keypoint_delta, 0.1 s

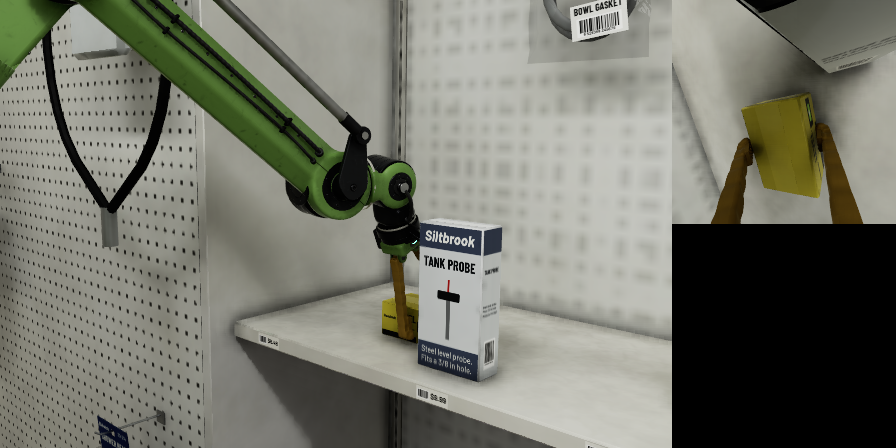R 150 333 1174, 30 91 29, -66 41 -63, 90. Camera 373, 0 15 99, 100 0 0

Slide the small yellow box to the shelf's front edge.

R474500502497502498503498503
